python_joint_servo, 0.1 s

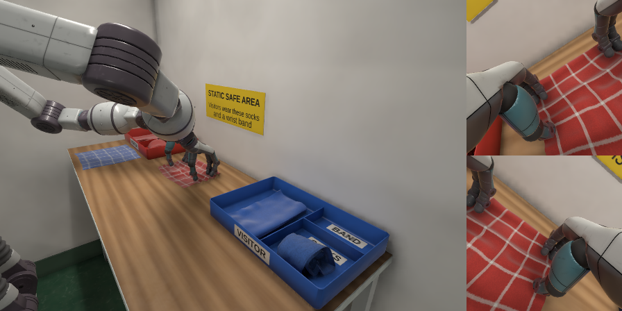R joints 81 35 -109 88 35 -44 76, 736 -114 20, 0 0 -100, 99 14 0, 52, tips 21 21 153, 30 93 154, 6 93 154. L joints 41 25 -51 91 14 -70 51, 717 79 20, 0 0 -100, -100 -4 0, 53, tips 21 -21 153, 30 -94 155, 6 -94 154. Torso joints 570. Base. Camera 262 -967 477, 56 75 -36, 80 -59 1
right.servo_j([1.406, 0.618, -1.904, 1.536, 0.607, -0.772, 1.333])
right.gripper.move(0.052)
right.move_thumb(0.021, 0.021, 0.153)
right.move_index(0.030, 0.093, 0.154)
right.move_middle(0.006, 0.093, 0.154)
left.servo_j([0.714, 0.444, -0.885, 1.581, 0.241, -1.230, 0.891])
left.gripper.move(0.053)
left.move_thumb(0.021, -0.021, 0.153)
left.move_index(0.030, -0.094, 0.155)
left.move_middle(0.006, -0.094, 0.154)
torso.move(0.570)
base.move(0.000, 0.000, 0.000)

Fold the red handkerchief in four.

right.servo_j([1.403, 0.612, -1.903, 1.523, 0.605, -0.765, 1.330])
right.gripper.move(0.044)
right.move_thumb(0.021, 0.025, 0.153)
right.move_index(0.030, 0.089, 0.154)
right.move_middle(0.006, 0.088, 0.154)
left.servo_j([0.717, 0.439, -0.886, 1.567, 0.236, -1.219, 0.888])
left.gripper.move(0.045)
left.move_thumb(0.021, -0.025, 0.153)
left.move_index(0.030, -0.089, 0.155)
left.move_middle(0.006, -0.090, 0.154)
